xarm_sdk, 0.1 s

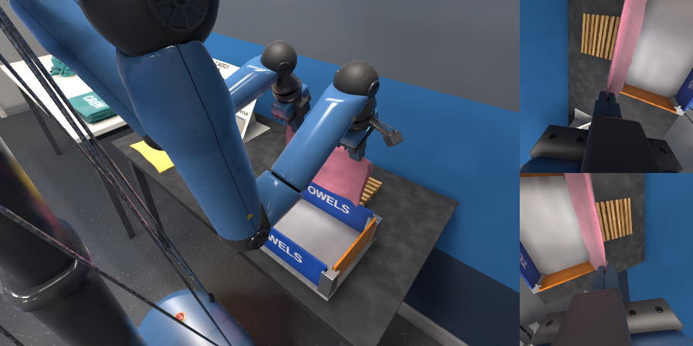R 503 -257 1095, 41 1 -91, 91 1 41, 4. L 502 -78 1096, 40 1 -92, -92 -1 -40, 4. Base. Camera -60 -481 1502, 55 54 -64, 69 -72 -1
right.set_servo_cartesian([502.6, -257.3, 1095.1, 156.1, -0.3, 90.6])
right.set_gripper_position(38)
left.set_servo_cartesian([502.0, -78.1, 1096.2, -156.2, 0.2, -89.5])
left.set_gripper_position(39)
base.move(0.0, 0.0, 0.0)

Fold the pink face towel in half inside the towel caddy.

right.set_servo_cartesian([503.2, -268.5, 1096.7, 155.8, 0.0, 90.5])
right.set_gripper_position(0)
left.set_servo_cartesian([502.7, -89.3, 1096.9, -156.1, -0.1, -89.6])
left.set_gripper_position(0)
base.move(-0.1, 0.0, 0.0)
